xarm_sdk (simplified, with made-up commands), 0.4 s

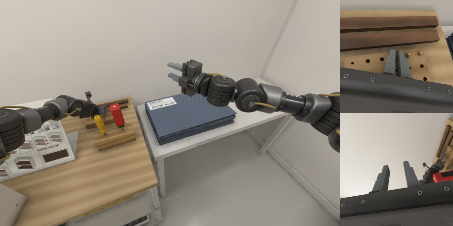R 645 -20 386, 73 68 -2, -1 -1 -100, 32. L 801 394 49, 71 2 -70, 2 -100 0, 6. Base. Head -1 42. Camera 134 -2 629, 74 -2 -67, -2 -100 0
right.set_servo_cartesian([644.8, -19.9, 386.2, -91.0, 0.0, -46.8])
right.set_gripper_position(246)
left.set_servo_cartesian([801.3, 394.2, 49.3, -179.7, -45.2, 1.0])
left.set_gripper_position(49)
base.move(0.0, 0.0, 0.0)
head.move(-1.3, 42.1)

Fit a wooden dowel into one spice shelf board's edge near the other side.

right.set_servo_cartesian([644.8, -19.8, 386.2, -91.0, 0.0, -46.8])
left.set_servo_cartesian([800.6, 393.7, 66.5, -179.7, -45.2, 1.0])
left.set_gripper_position(2)
